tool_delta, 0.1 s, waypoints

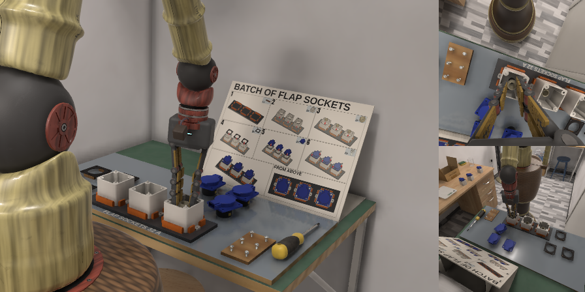R -53 471 1063, -6 100 -3, -97 -5 22, 22. Camera 559, 1 31 95, 100 -5 0

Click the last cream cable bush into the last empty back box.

R501500510500499500510
